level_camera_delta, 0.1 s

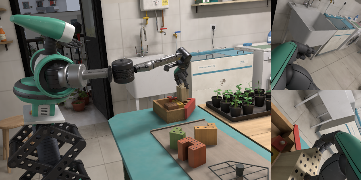R 238 383 1331, 32 94 11, -31 -1 95, 54, tips 15 12 124, 24 81 125, 6 81 125, -10 42 56, -22 42 51. L -429 149 1826, 89 45 -11, -9 -7 -99, 96, tips 15 12 123, 21 -106 124, 4 -106 125, -13 -107 122, -28 -104 102. Base. Camera 1324, -2 28 96, 100 8 0

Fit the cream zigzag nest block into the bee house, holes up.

R499511500500500500485t501519497i499490499m500490498r500500500l500500500 L500500500 B500500500
